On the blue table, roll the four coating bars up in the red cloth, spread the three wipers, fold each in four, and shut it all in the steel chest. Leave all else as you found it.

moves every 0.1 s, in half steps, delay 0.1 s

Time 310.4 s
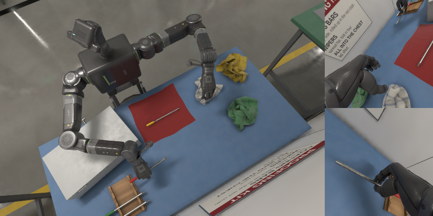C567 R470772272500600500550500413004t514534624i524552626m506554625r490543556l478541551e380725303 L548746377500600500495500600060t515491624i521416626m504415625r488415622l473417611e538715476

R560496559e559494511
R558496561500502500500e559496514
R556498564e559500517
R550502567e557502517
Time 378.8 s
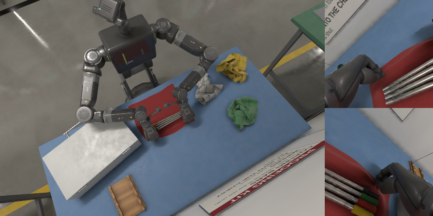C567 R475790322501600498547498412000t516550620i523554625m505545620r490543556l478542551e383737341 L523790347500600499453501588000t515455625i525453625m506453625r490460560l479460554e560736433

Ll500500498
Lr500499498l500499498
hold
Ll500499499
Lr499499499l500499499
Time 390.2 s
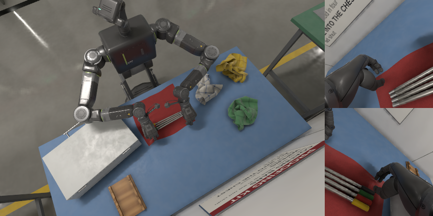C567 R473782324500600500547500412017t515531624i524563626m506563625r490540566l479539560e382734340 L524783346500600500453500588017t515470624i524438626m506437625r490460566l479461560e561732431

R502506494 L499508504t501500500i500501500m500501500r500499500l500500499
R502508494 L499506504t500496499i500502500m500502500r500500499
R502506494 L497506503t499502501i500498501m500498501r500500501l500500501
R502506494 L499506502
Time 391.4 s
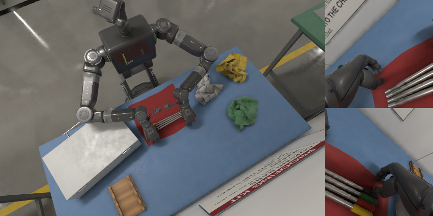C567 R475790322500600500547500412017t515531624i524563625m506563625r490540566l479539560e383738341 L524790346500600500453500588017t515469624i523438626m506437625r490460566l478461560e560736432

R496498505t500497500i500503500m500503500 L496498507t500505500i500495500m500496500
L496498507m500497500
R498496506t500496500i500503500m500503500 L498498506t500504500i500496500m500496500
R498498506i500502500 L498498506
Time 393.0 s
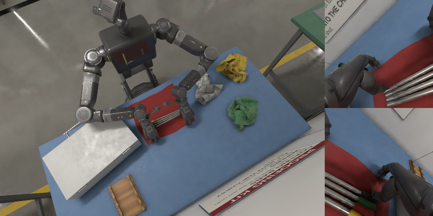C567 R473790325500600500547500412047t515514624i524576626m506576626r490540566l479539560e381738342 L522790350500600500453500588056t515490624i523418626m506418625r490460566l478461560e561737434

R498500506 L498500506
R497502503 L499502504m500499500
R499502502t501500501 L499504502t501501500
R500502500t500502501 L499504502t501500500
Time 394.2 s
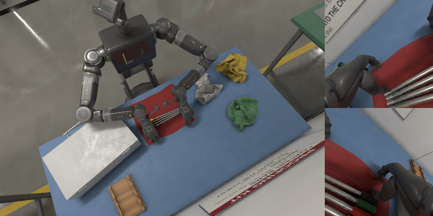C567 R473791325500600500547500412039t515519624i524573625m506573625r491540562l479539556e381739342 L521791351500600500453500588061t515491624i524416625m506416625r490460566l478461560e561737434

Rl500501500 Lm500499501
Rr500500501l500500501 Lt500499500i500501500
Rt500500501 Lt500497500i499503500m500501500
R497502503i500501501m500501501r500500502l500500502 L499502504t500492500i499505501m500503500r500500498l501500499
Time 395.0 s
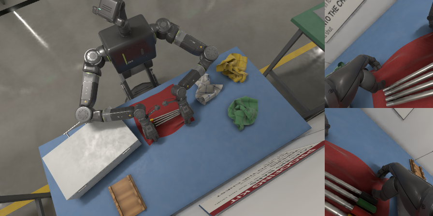C567 R473790326500600500547500412039t515520625i524574626m506573626r490541565l479539559e381739342 L521791352500600500453500588026t516470622i523429624m506427623r490460563l479461556e561737434

R496502507t500504499i500497499m500498499 L498500506t500498500i500503500m500503500l500500499
R495502506t500508499i500496500m500496499r500500498l500501498 L496500507t499507502i501498501m500499501r500500501l500500501
R496502505t501513497i499494499m500494498r500500497l501500497 L498498506t499513503i501494501m500495502r500500502l500500502
R496502505t501516497i499492499m500493498l501501497 L498500506t499510502i501497501m500498502l500501503e501494498
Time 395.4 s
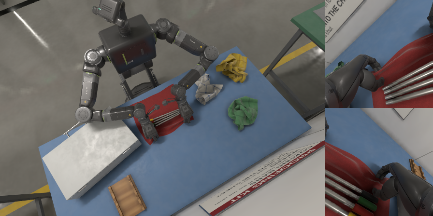C567 R472790326500600500547500412026t515528623i523570625m506569624r490541564l479539558e381739342 L521791353500600500453500588028t516472623i523430625m506429624r490460563l479461557e561737435

R498502506t501516496i499491498m500492498r500500497l501501498e501494498 L498500506t499507501i501496501m500498501r500500502l500500502
R498500506t500509498r500500497l501500498 L498500506t500502501r500500503l500500502
R498500506i500496500m500496500l500500498 L498500506i500500501m500501500r500500502
Rt500497502i500499501m500499501r500500497l500500498 L498502506i500500501m500500501
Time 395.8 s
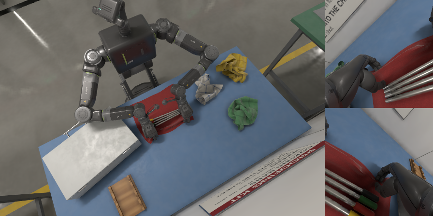C567 R472791327500600500547500412004t516542620i523561623m506562623r490541560l479540555e380738342 L520790353500600500453500588035t515477624i524428626m506427625r490460566l479461559e562736435

R496498505t500495502l500500498 L495502506t500499500i500501500
Rt499495502i501501501m500500501r500501498l500501498 L496502507t500490498i499506499m500504499r500500499l500500499
R499500504t499496502r499501499 Lt501483496i499509498m500508497r500500497l501500497
Rt499497502m500500501r499501500l500501500 Lt501485496i499508498
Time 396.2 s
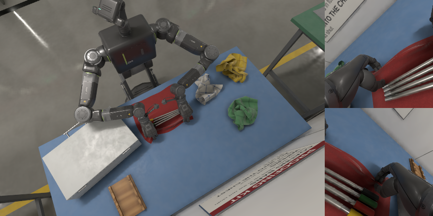C567 R471791328500600500547500412010t515536623i523561624m506561624r490541558l479541552e380738342 L520791354500600500453500588021t515468623i523433625m506431624r490460565l479461558e562737435

Rt500497501r500500502l500500502 Lt499508501i501498500m500499501r500500502l500500501
Rr500500503l500499503 Lt499513503i501494501r500500502l500500502
Rr500500503 Li501493502r500500502
Rr500500503l501499502 L499500502t500505501i501495502l500500501
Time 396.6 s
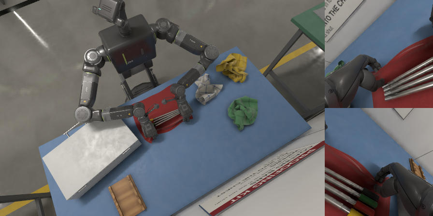C567 R471791328500600500547500412011t515535623i523561625m506561625r490541561l478540555e380738342 L520791354500600500453500588027t515473624i524431625m506431625r490460565l479461559e562737435

Rl501499502
Rr500499502
Rl500500501 Lt500502500
Rt500498501r500500501l500500501
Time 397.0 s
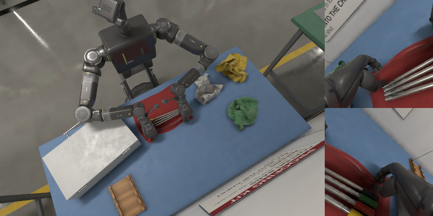C567 R471791328500600500547500412012t515534623i523561625m506561625r490540563l479539557e380738342 L520790354500600500453500588030t515475624i524431626m506431625r490460566l478461559e562737435

Rr500500501 L499502502
Lt500502501
Rr500500501
Rl500500501
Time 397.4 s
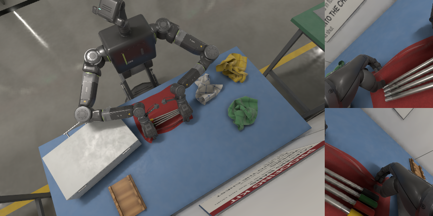C567 R471791328500600500547500412012t515535624i523561625m506561625r490540564l479539558e380738342 L520790354500600500453500588031t515477625i524430626m506431625r490460566l478461560e562737435

Li500498500
Lt501500500
Lt501498500i500501500m500501500
Rt500503499i500498500m500498500r500500499l501500499 Lt501495499i500502500
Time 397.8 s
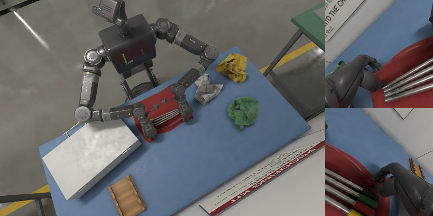C567 R471791328500600500547500412012t515535624i523561625m506561625r490541565l478539559e380738342 L520790354500600500453500588031t515476625i524430626m506431625r490460566l478461560e562737435

R497500503t500504499r500500497l501500497 L497502503t501489498i499506499m500504499r500499498l500500498
Rt501508497i499496499m500496498 Lt501480494i499511497m499509497r500500497l501500497
Rt501509497i499495499m500495498r500500497l501500497 L498500506t502474491i498514496m499513495
R499500504t501511496i499494498m499495498r500500497 L498500506t503476490i498513496m499512495r500500497l501499497
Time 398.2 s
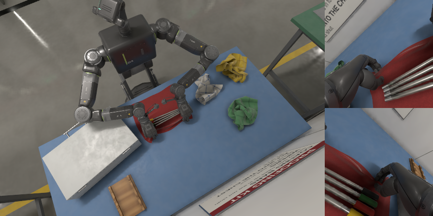C567 R471791328500600500547500412000t516542621i523557624m506557623r490540562l479539556e380738342 L520791355500600500453500588000t516456619i523441623m506440622r490460563l479461557e562737435

Rt501509497m499495499l500501498 Lt502485493i499509497m500509497r500500497
Rt501512495i499494498m499494498r500500497l500500498 L499498504t502485493i499511497m500507498r500500497l500500498
Rt501512495i499493498l500501498 L498496506m500507498r500500497l500500498
Rt502514494i499492497m500493497r500501498l500501498 Lt502485493i498512496m500508498l500499498
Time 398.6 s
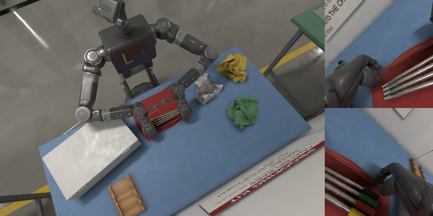C567 R471791328500600500547500412000t516543621i523556624m505555623r490540558l479540553e380738342 L519791355500600500453500588000t517453619i523442624m506444622r491460560l479460554e562737436

R497500503t502515494i499491497 L497498503t502484492i498513495m500508497r500499498l500499498
Rt502517492i498490496m500492496r499501499l500501499 L497498503m500508497r499499498l500499498
Rt502518492m500491496r499501499 L496498505t502483492i498514495m499508496
Rt503524488i497487495m499488494l500501499 Lt502480490i498515494m499510495r500499499l500499499
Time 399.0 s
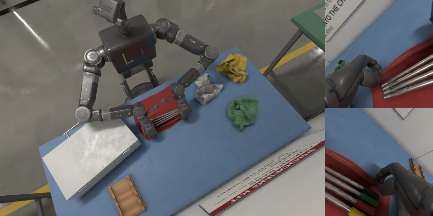C567 R471791328500600500547500412000t516544621i523555624m506555623r490542557l478541552e380738342 L519791356500600500453500588000t517453620i523442624m506445622r490459557l478459552e562737436

R497500503t503525487i498486494r500501499 L499500504i498516494
Rt504525487i498485494m499487493r500501499 L499500504t502479489m500510495r500498499
R499500502t504525487
Li496517493m499510495
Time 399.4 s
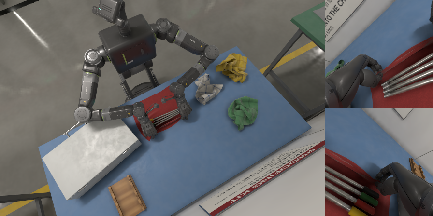C567 R471791329500600500547500412000t515545621i524555624m503553623r490543556l478542551e380738342 L519791356500600500453500588000t518453620i524442625m506447622r490457556l478458551e562737436

Lt501478488
Rt504525486
hold
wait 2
R499494504 L500496503
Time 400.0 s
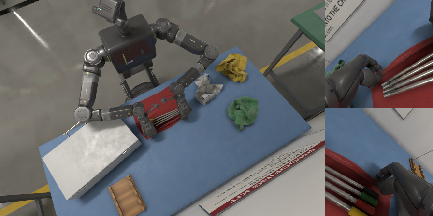C567 R471791329500600500547500412000t516545621i524555624m502553623r490543556l478542551e380738342 L519791356500600500453500588000t517453620i523442625m504448622r490457556l478458551e562737436

R499490504 L499490504
R499486504 L498486506
R498484506 L498484506
R496484507 L498484506
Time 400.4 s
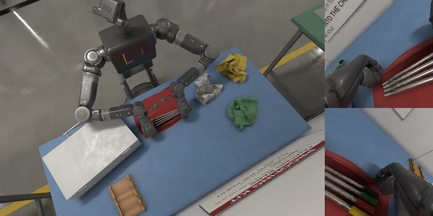C567 R471789329500600500547500412000t516545621i524555624m502553623r490543556l478542551e379737342 L518789357500600500453500588000t517453620i523442625m504448622r490457556l478458551e562736436

R496486507 L498486506
R496486507 L496486507498500499500
R495486509498500499500 L495488509
R494488510496500499500 L495488509497500497500
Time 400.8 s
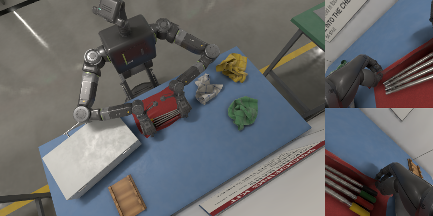C567 R470786331500600500547499412000t516545621i524555624m502553623r490543556l478542551e379737342 L518786358500600499453501588000t517453620i523442625m504448622r490457556l478458551e563735437

R494488510496500499500 L495488509497500497500
R495488512497500497500 L495488509497500497500
R495488512497500497500 L494488510496500499500
R495490512496500499500 L494488510496500499500
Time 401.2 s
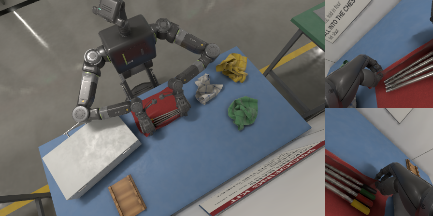C567 R469784332502600497547496412000t516545621i524555624m502553623r490543556l478542551e378736342 L517784360502600497453504588000t517453620i523442625m504448622r490457556l478458551e563735437

R494490513496500499500 L495490512
R493492515 L494492513497500497500
R491494513497500497500 L494494513
R491496513497500497500 L493496515496500499500
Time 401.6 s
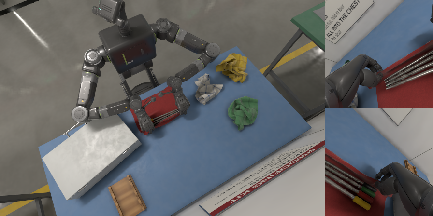C567 R468783335503600494547494412000t516545621i524555624m502553623r490543556l478542551e377736342 L516783362503600495453506588000t517453620i523442625m504448622r490457556l478458551e563735438

R491496516497500497500 L493496515496500499500
R493496518496500499500 L491498516497500497500
R491496516496500499500 L493498515497500497500
R491496516497500497500 L491498516497500497500e502498501
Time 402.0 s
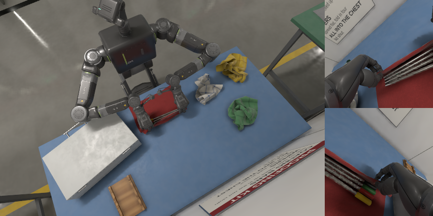C567 R466782338504600492547491412000t516545621i524555624m502553623r490543556l478542551e375737342 L515782364504600492453509588000t517453620i523442625m504448622r490457556l478458551e564736439

R491496516497500497500 L493496515497500497500e502496501
R490498518496500499500 L493496515496500499500e500500503
R491498516496500499500 L493496515496500499500e502502504
R491496516497500497500 L491496516497500497500
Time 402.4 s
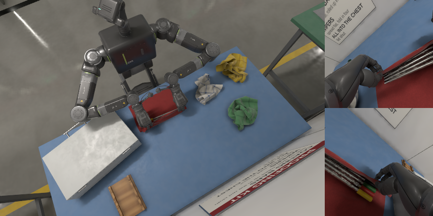C567 R464782341506599489547488412000t516545621i524555624m502553623r490543556l478542551e374738343 L513782367506599489453512588000t517453620i523442625m504448622r490457556l478458551e564736440

R493494515497500497500e497496500 L491496513497500497500
R494496510 L495498509
R498498506 L498498506
hold
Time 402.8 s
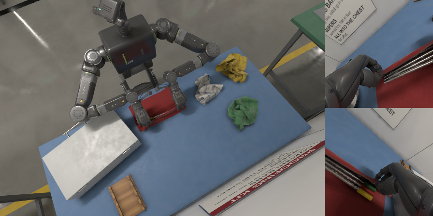C567 R463782342507599488546486413000t516545621i524555624m502553623r490543556l478542551e374738343 L512782369507599488453514587000t517453620i523442625m504448622r490457556l478458551e564736440

hold
hold
hold
R498502506496500499500 L497502503494500498500
